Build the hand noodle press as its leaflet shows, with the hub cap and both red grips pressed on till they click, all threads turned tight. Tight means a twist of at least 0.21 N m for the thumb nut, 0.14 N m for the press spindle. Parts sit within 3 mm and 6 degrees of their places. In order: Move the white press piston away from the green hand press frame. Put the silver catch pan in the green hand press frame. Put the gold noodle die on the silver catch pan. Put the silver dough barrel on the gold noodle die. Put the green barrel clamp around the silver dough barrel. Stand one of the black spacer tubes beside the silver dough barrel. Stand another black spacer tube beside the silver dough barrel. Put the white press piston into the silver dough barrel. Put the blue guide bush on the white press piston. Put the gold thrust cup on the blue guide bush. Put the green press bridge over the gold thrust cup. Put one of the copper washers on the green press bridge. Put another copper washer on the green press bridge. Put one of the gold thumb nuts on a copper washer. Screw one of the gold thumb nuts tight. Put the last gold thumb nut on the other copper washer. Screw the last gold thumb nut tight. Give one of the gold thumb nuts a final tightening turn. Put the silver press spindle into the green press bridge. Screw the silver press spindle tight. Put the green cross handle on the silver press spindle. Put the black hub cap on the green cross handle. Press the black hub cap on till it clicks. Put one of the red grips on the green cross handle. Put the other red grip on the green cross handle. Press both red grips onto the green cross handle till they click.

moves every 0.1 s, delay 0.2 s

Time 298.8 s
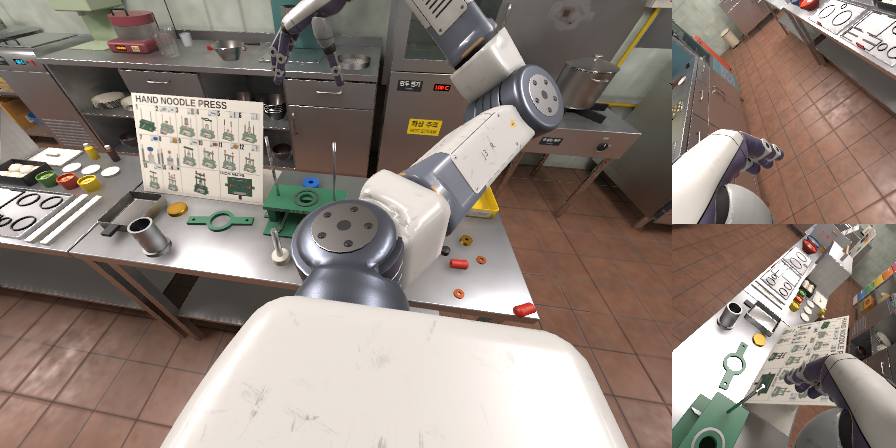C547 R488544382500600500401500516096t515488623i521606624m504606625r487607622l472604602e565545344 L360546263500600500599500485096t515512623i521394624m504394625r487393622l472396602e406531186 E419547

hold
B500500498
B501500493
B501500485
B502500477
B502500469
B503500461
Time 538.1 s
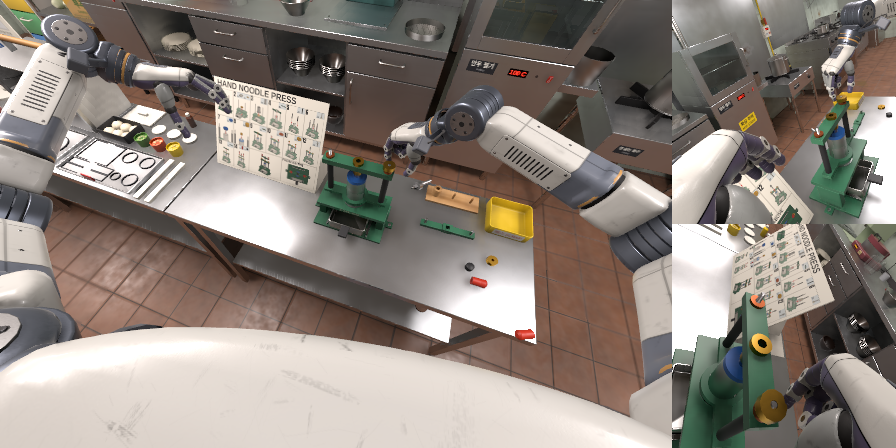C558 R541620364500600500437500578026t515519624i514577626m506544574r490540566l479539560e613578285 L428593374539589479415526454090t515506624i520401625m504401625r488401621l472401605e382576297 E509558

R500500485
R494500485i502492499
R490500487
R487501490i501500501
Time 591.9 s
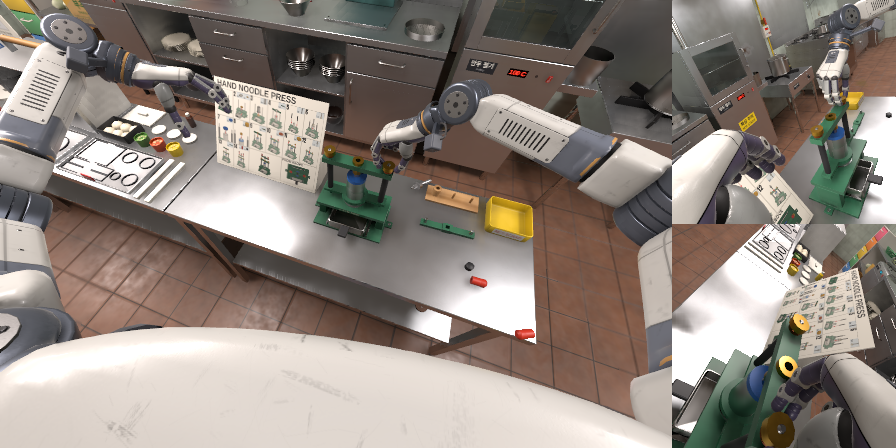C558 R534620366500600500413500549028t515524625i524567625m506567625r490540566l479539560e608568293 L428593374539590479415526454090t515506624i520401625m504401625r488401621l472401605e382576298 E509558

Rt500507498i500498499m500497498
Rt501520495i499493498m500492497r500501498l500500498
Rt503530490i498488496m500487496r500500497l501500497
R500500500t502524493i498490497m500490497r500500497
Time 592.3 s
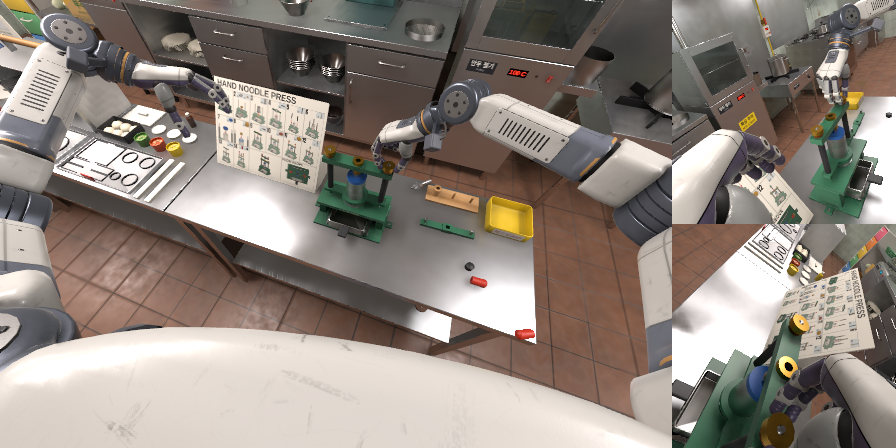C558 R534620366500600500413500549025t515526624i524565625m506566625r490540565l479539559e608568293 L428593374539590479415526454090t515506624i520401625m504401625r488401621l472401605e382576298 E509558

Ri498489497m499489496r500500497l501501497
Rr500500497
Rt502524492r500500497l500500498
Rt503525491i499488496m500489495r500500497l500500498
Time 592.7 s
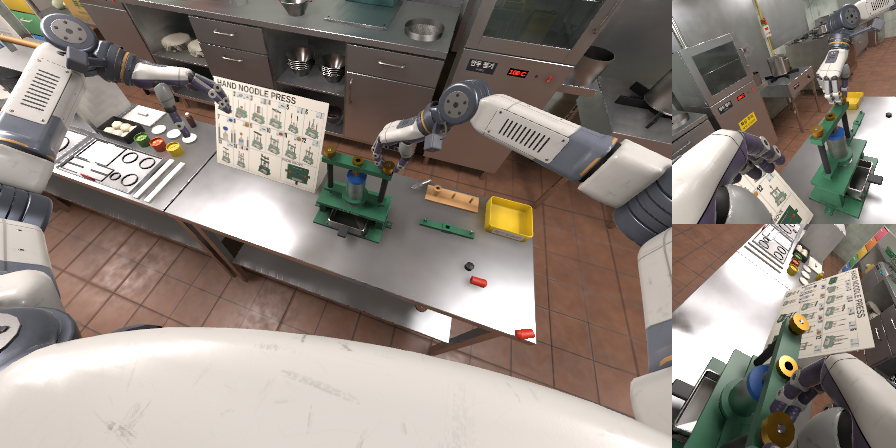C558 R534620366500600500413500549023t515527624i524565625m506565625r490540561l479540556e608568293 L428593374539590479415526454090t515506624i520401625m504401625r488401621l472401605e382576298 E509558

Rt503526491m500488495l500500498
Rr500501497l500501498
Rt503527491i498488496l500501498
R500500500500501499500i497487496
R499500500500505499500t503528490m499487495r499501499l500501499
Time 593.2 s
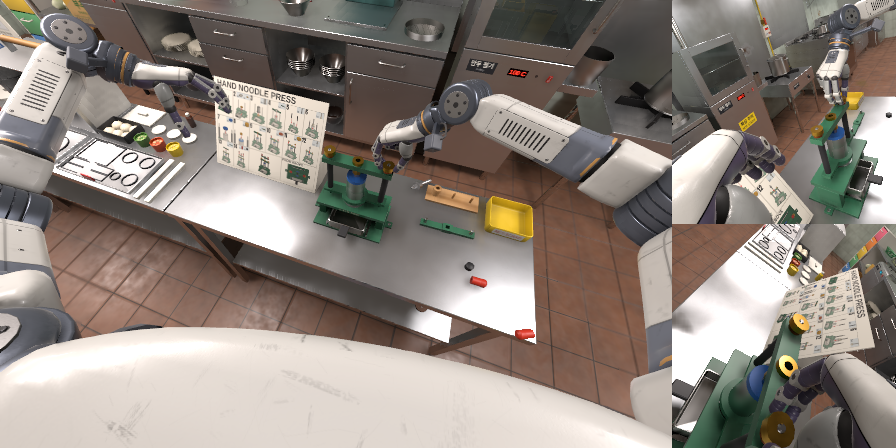C558 R534620366500600500413500549023t515527624i524565625m506565625r490541558l479540553e608568293 L428593374539590479415526454090t515506624i520401625m504401625r488401621l472401605e382576298 E509558

R499500500500511500500t503529490l500501499
R500500500500515500500t504531488i498486495m500486494r500502499
R500500501500516500500t505532488i498486495
R500500501500516500500m500485494
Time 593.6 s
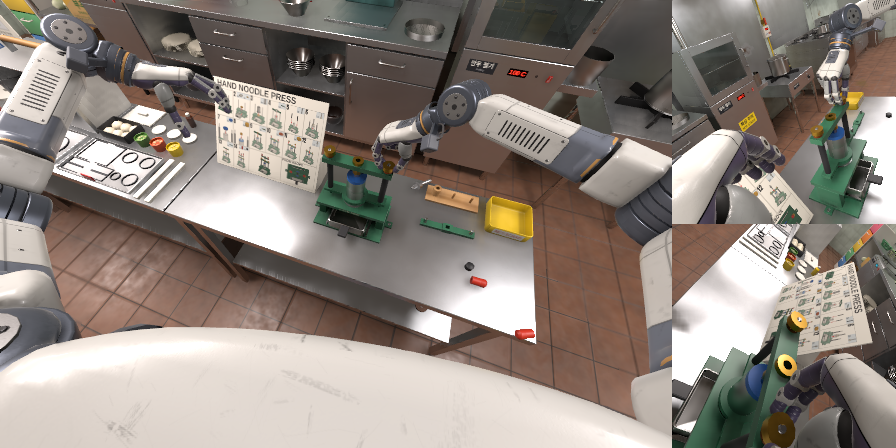C558 R534620366500600500417500556023t514527624i523564625m505565625r490542556l478541551e609567293 L428593374539590479415526454090t515506624i520401625m504401625r488401621l472401605e382576298 E509558

R501500501500516500500
R501500501500516500500
R502500502500516500500e501495500
R502500502500517500500
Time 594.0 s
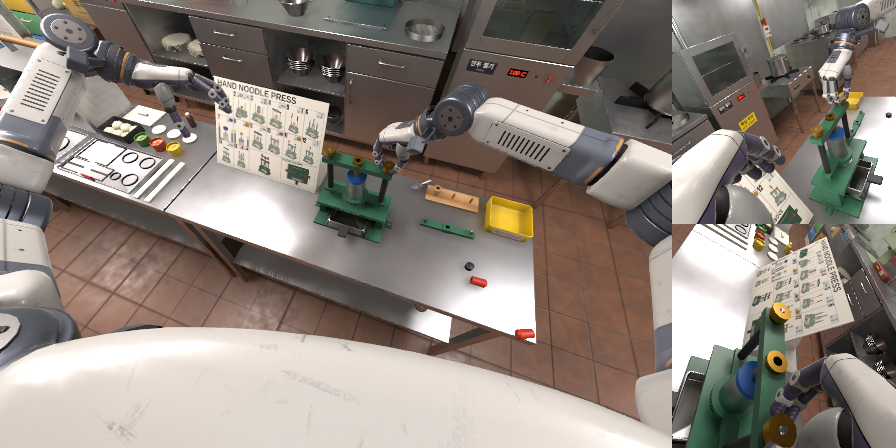C558 R534620366500600500430500572021t513528624i524562625m507566625r490543556l478542551e610565292 L428593374539590479415526454090t515506624i520401625m504401625r488401621l472401605e383576298 E509558

R502500502500517500500t509531488i498489496m498483493
R503500502500517500500
R503500503500516499500
R503500502500513499500t511531488
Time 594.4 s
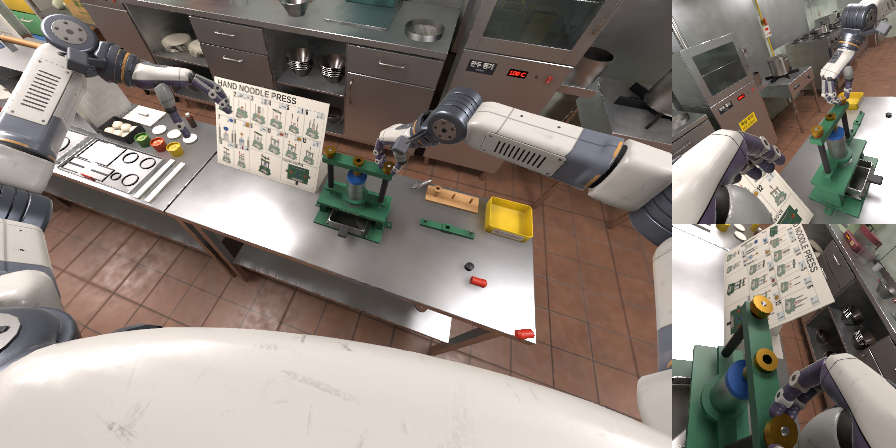C558 R534620366499600500446500584021t511528624i524561624m507566625r490543556l478542551e610565293 L428593374539590479415526454090t515506624i520401625m504401625r488401621l472401605e383576298 E509558

R504500502500510499500
R504500502500507500500
R504500502500507500500
R504500502500507500500
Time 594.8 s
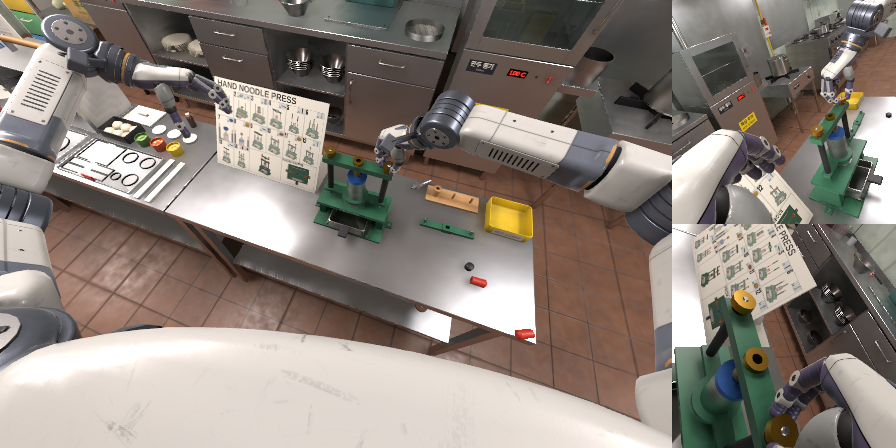C558 R534620366500600500459500591021t513528624i524561624m506566625r490543556l478542551e610565293 L428593374539590479415526454090t515506624i520401625m504401625r488401621l472401605e383576298 E509558

R504500502500507499500e499495502
R501500500500500500500e500500500
Rt510530488
hold
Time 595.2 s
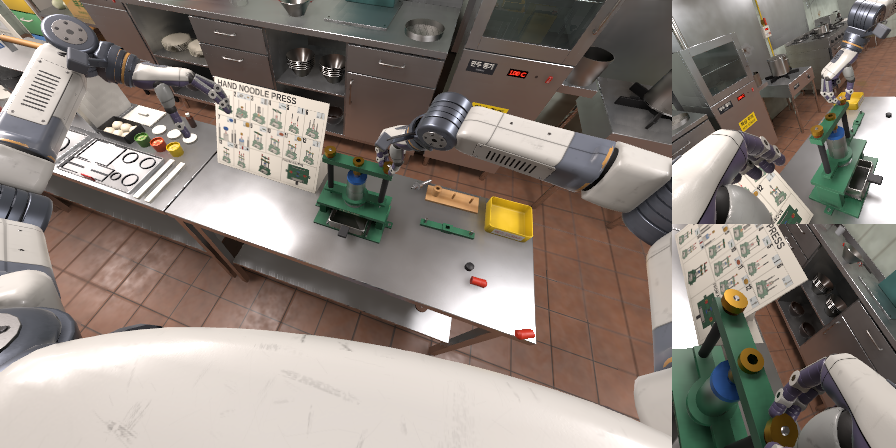C558 R533620366500600500466500594021t513528624i524561624m506566625r490543556l478542551e609565293 L428593374539590479415526454090t515506624i520401625m504401625r488401621l472401605e383576298 E509558

hold
hold
R504500502500504499500
R506500503499508499500
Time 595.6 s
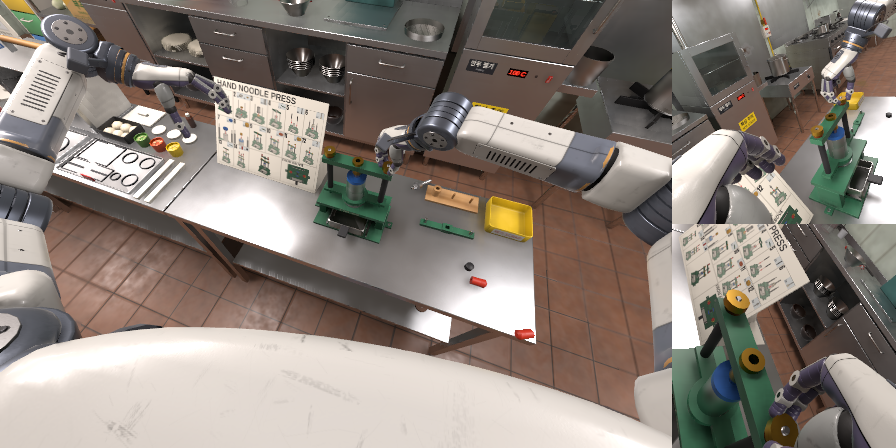C558 R533620366499600500463499593020t515529624i524561624m506566625r490543556l478542551e609566293 L428593374539590479415526454090t515506624i520401625m504401625r488401621l472401605e382576298 E509558

R506500503499510499500
R505500503500510500500
R505500503500507500500
hold
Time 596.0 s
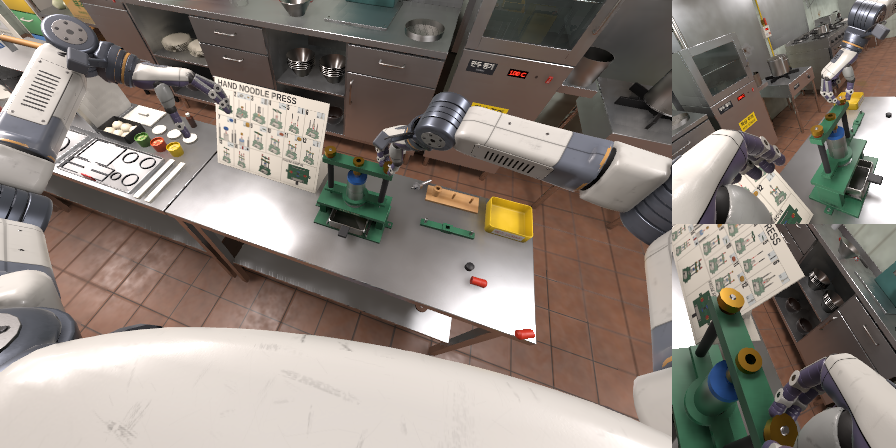C558 R534621366500600500470500595020t516528624i524562624m506566625r490543556l478542551e609566294 L428593374539589479415526454090t515506624i520401625m504401625r488401621l472401605e383576298 E509558

hold
hold
R501501501500500500500
hold
hold
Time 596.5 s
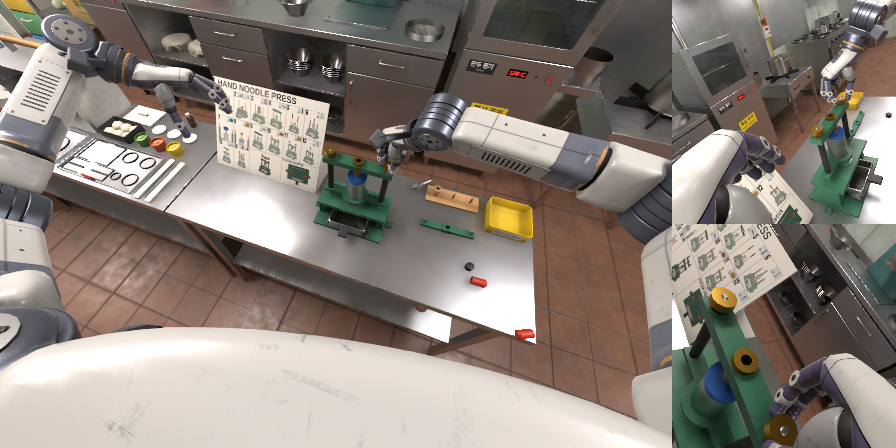C558 R534621366500600500473500596020t516528624i524561624m506566625r490543556l478542551e608566294 L428593374539590479415526454090t515506624i520401625m504401625r488401621l472401605e383576298 E509558

hold
R500500501500500500500
hold
hold
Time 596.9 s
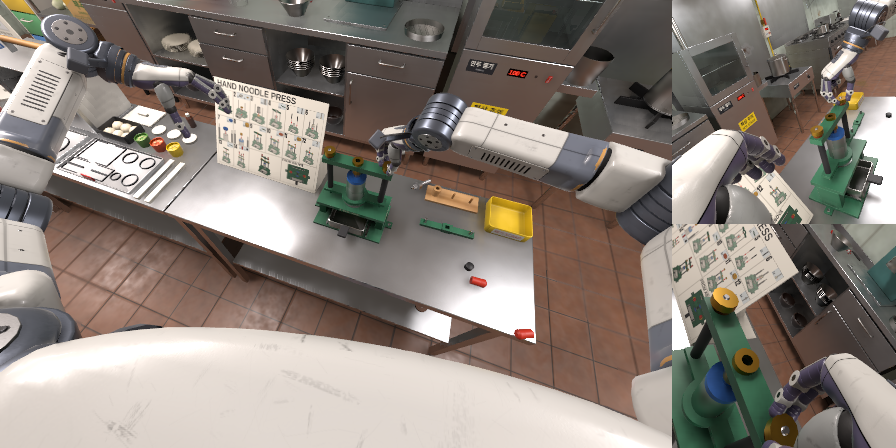C558 R533621366499600500472500596020t516528624i524561624m506566625r490543556l478542551e608566294 L428593374539590479415526454090t515506624i520401625m504401625r488401621l472401605e382576298 E509558

hold
Rt505522493i498493498m500487495
Rt501506499i500498500m500496499
Rt500499500i500501500m500501500
Rt501497500i500503500m500503500
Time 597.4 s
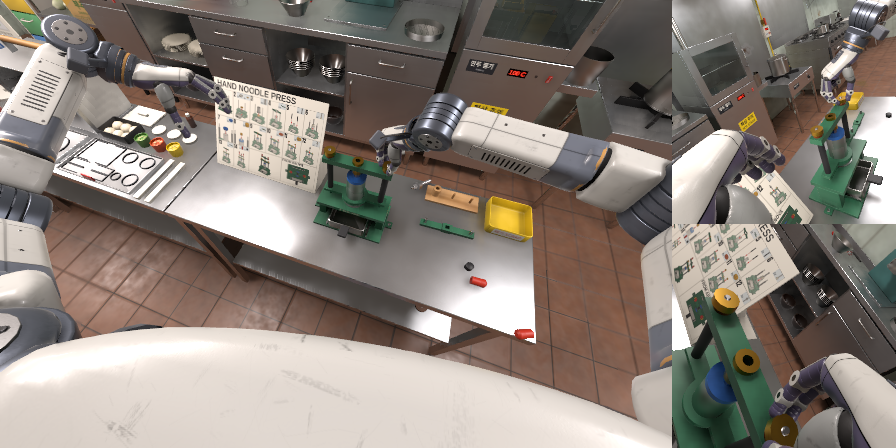C558 R533621366499600500472500596021t515528624i523562625m506566625r490543556l478542551e608566294 L428593374539590479415526454090t515506624i520401625m504401625r488401621l472401605e382576298 E509558

R501501500t501495500i500506500m500505500
Rt501490499i500513500m500511499r500499502l501498503
Rt500492500m500507500r500498506l501498505
Rt499496500r500499504l500499504
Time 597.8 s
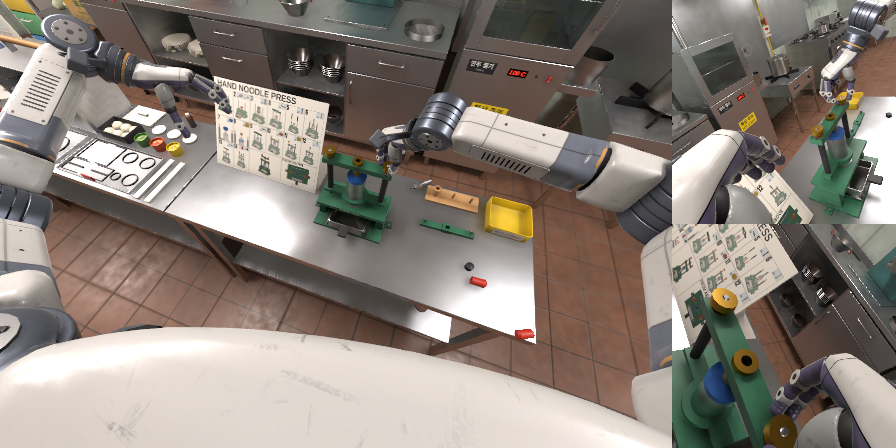C558 R533620366499600500472500596028t516524624i524565625m506569626r490543556l478542551e608566294 L428593374539590479415526454090t515506624i520401625m504401625r488401621l472401605e382576298 E509558

Rr500499502l500499502
Ri500500501r500498503l500500502
Rt500501500m501499500r500498504
hold
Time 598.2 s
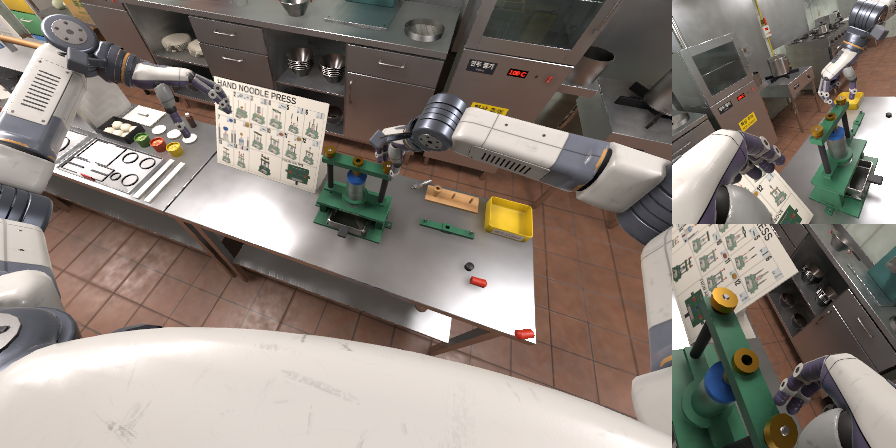C558 R533621366499600500472500596044t515517624i524576625m506576625r490540561l478539556e608566294 L428593374539590479415526454090t515506624i520401625m504401625r488401621l472401605e382576298 E509558

Rl500500502
Rr500501501
Rr500501501
Rr500501501l501500501
hold
R501496501500501500500
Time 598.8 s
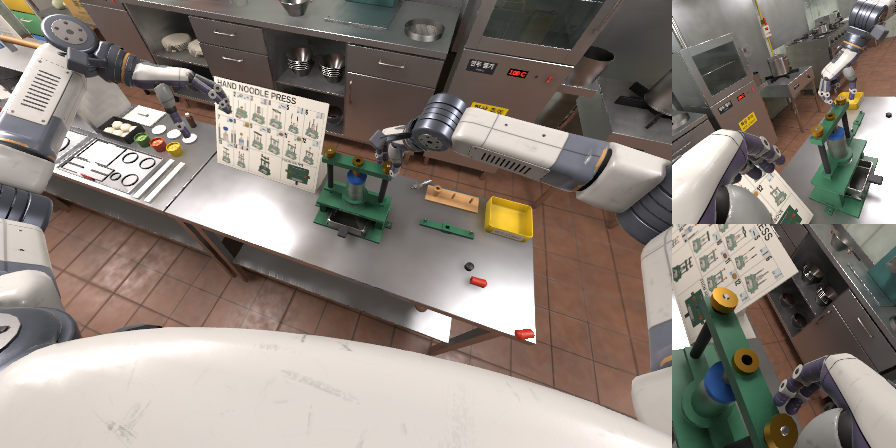C558 R533621366499600500472500596043t515518624i524575626m507576625r490540565l478539559e608566294 L428593374539590479415526454090t515506624i520401625m504401625r488401621l472401605e382576298 E509558

R504491501500502499500
R504481502500503499500
R503473501
R501470501
R500476500
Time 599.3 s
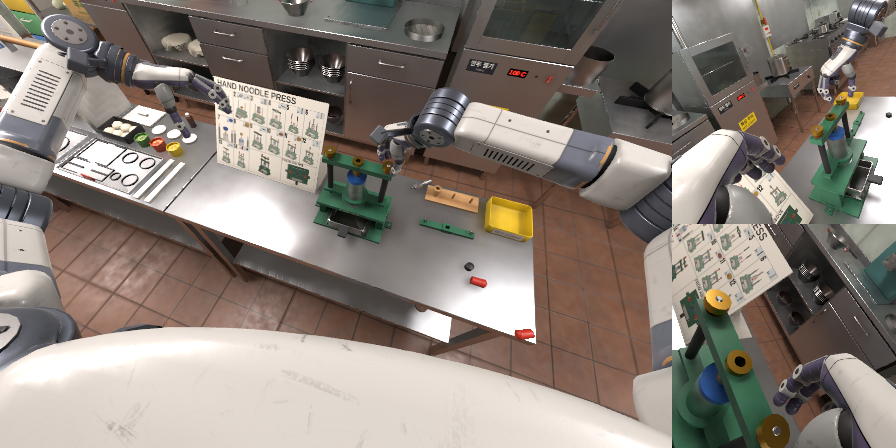C558 R534618366500600500474500597043t515518624i524575626m507576625r490540566l479539559e608565294 L428593374539590479415526454090t515506624i520401625m504401625r488401621l472401605e382576298 E509558

R500486500
R500494500
hold
hold
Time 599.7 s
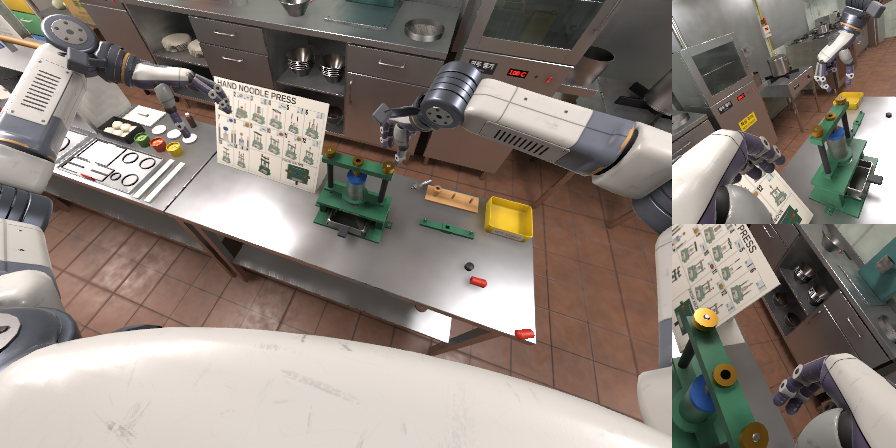C558 R535608367500600500475500597043t515518624i524575626m507576625r490540566l479539559e609561294 L428593374539590479415526454090t515506624i520401625m504401625r488401621l472401605e382576298 E509558

Ri500501500
Rt500496501i499506501m499495497
Rt500487501i497516501m498479485
Rt500477500i495523499m499473469
Rt500476498i494520498m501476457
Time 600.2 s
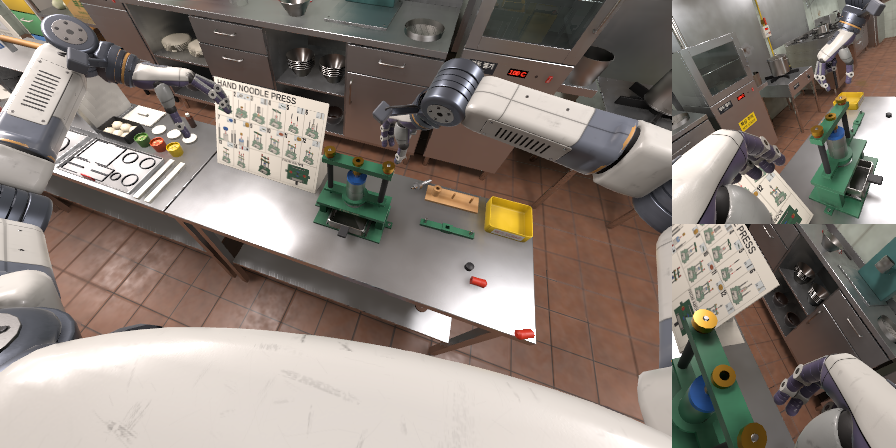C558 R535608367500600500475500597045t515515625i523579626m506572623r490540566l479539559e608561294 L428593374539590479415526454090t515506624i520401625m504401625r488401621l472401605e382576298 E509558

Rt500483498i494514497m501490470
Rt500491498m501496485
Rm500499494
Rm500499495
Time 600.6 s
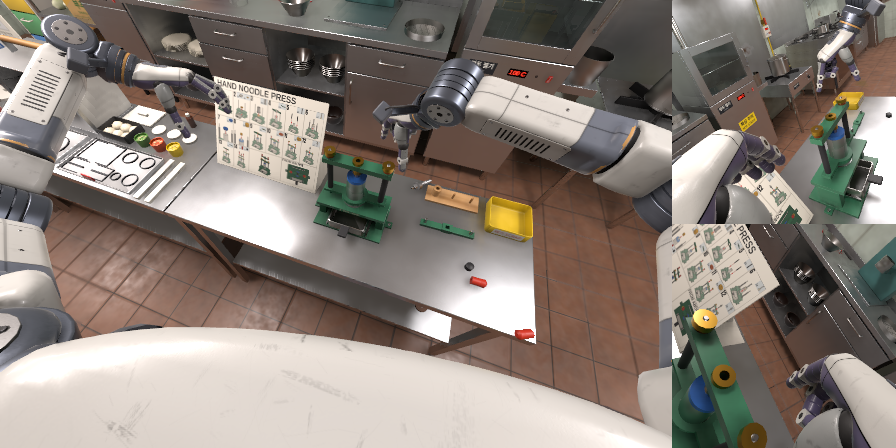C558 R534608366500600500475500597070t515489623i516604624m506544580r490540566l479539559e608561294 L428593374539590479415526454090t515506624i520401625m504401625r488401621l472401605e382576298 E509558

R501499501t500501500i500499500
R504497504501499499500
R508493508503498497500t500505501i500499500
R513491511504498495500t500503501i500501500
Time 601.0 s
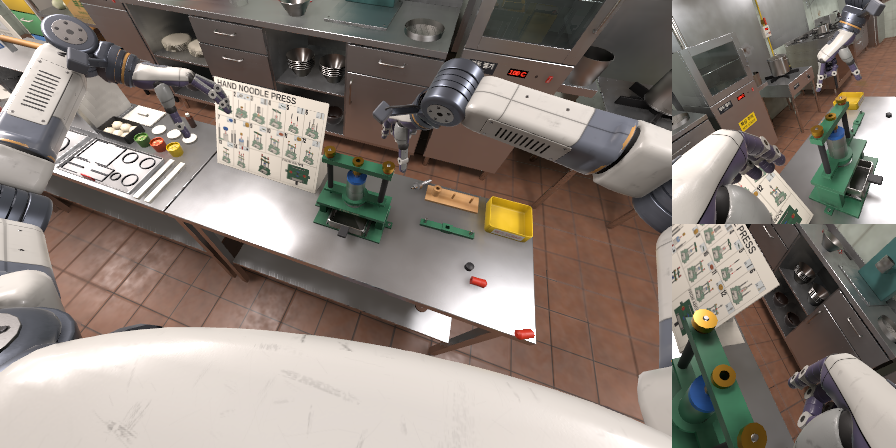C558 R535608367501600500475500597068t515489623i515601625m506543574r490540566l479539559e609560294 L428593374539590479415526454090t515506624i520401625m504401625r488401621l472401605e382576298 E509558

R515490513504498494500t500505501i500501500
R516491514504498494500t500508502i500497501m500500499e501490500
R515492514505498494500t500505500i500496500m500501500
R515493513505498495500i500497500
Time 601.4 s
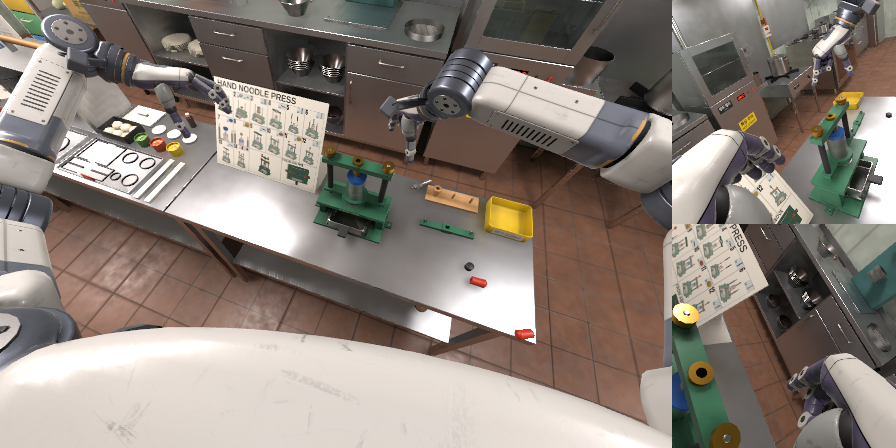C558 R540604372507600505472497596062t515495625i515600626m506543574r490540566l479539559e609558294 L428593374539590479415526454090t515506624i520401625m504401625r488401621l472401605e382576298 E509558

R514494512504497495500t500502499i500500499m500500501
R514495512504498495500t500502500
R513496512504498495500t500505500i500498498
R513498512504498495500t500507501i500502500m500500499
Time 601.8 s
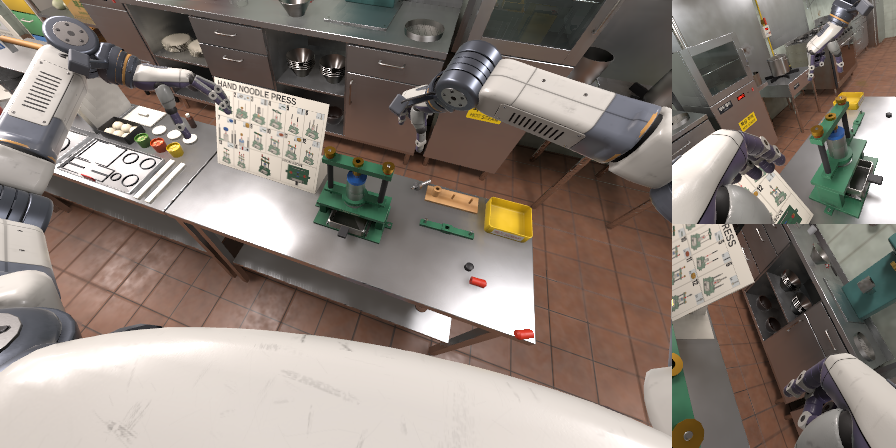C558 R546602377514598511468494595054t515499624i515593627m506544575r490540566l479539559e610556294 L428594374539590479415526454090t515506624i520401625m504401625r488401621l472401605e382577297 E509558

R513498512504498495500t500515501i500493501m500500497r500500497l500500498
R513499511504498495500t500503500i500496499m501500500r499500500l500500501
R513499511504498495500t500502500i500499500m501500500l500500501
R513500511504498495500t500509499i500493500m500500498r500500499l500500499
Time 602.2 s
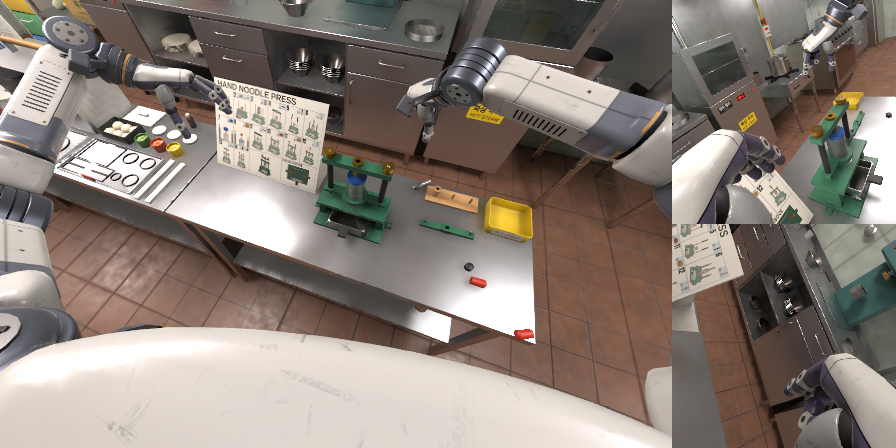C558 R551601381520597516466491593041t515510625i515588628m506543573r490540564l479539558e610556293 L428594374539590479415526454090t515506624i520401625m504401625r488401621l472401605e382577297 E509558

R512500511504498496500t500501499i500500498m499500501r500500501l500499500
R511502510503498496500t500501499i500498498l500500501
R512504511503498496500t499500500i500500498m500500502l500500501
R512507511504498495500t500503500i500501500
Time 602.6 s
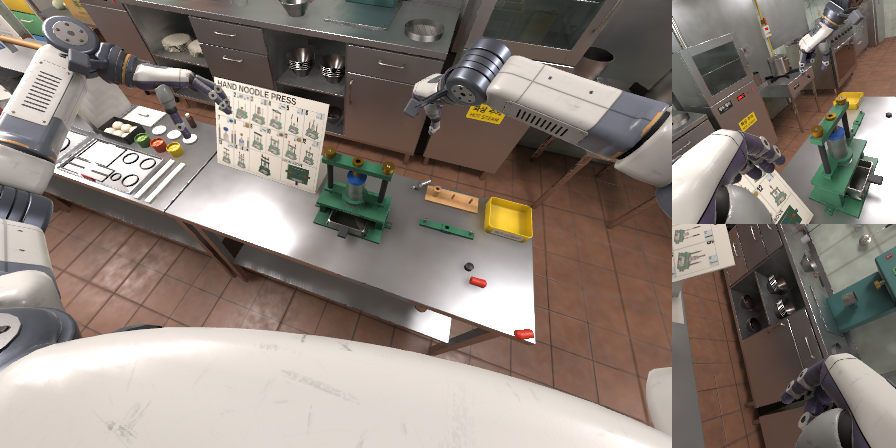C558 R556601386525594522463489592038t515512624i515586626m506543574r490540566l479539559e611556293 L428594374539590479415526454090t515506624i520401625m504401625r488401621l472401605e382577297 E509558

R513509512504498495500t500512499i500492500m500500498r500500498l501500498
R514514512504498495500t500503500i500496500m500501500r501500500l501500500e500503500
R515521513504498494500t500503500i500490499m500500501r500500501
R516534514505498494500t500505500i500495500m500500501r500500501
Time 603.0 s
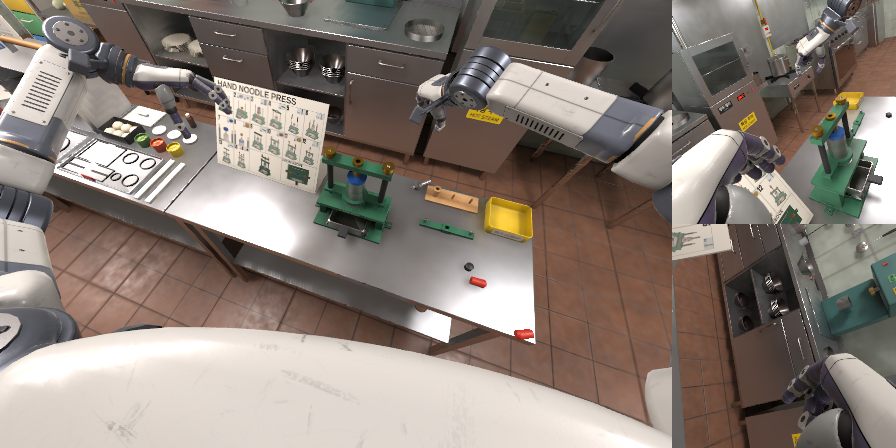C558 R561604390530592526459487591028t515519624i515581626m506544573r490540565l479539559e611557293 L428594374539590479415526454090t515506624i520401625m504401625r488401621l472401605e382577297 E509558

R516545514505498494500t501515498i501487499m500500497r500500497l500500498
R515555513505498495500t500503500i500495500m500500499r500500499l499500500
R512559511504498495500t500495501i499500500m500500501r500500501l500500501
R510562509504498496500i499504500m500500502e488532501
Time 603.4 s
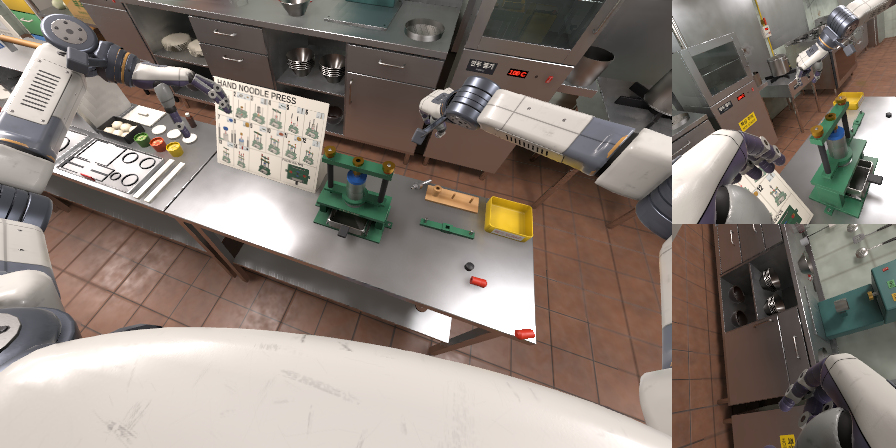C558 R568619396536587533456485589014t516528623i516570625m506544572r490540564l479539558e609565293 L428593374539590479415526454090t515506624i520401625m504401625r488401621l472401605e382576298 E509558

R509561508503498496500
R510561508503498496500t500498500
R509561508503498497500
R509558507503499497500
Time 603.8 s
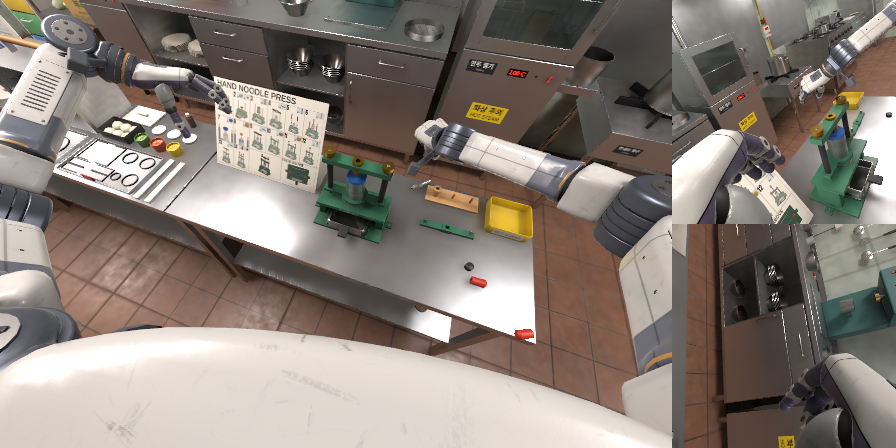C558 R572642399540584537453484587024t515520625i515574625m506544574r490540566l479539560e603577294 L428593374539590479415526454090t515506624i520401625m504401625r488401621l472401605e382576298 E509558

R507552506503499497500
R504539504
R502524502
R501511501
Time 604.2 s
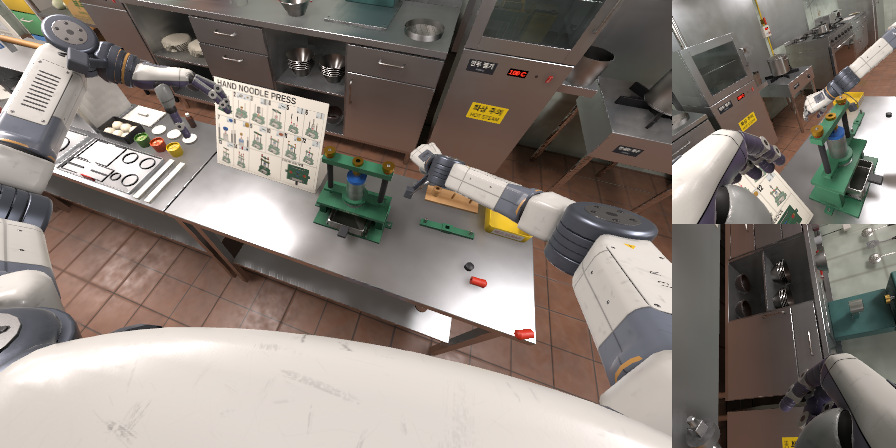C558 R574661402543581540451484586025t515519625i515574625m506544574r490540566l479539560e596587294 L428593374539590479415526454090t515506624i520401625m504401625r488401621l472401605e382576297 E509558

hold
hold
hold
hold
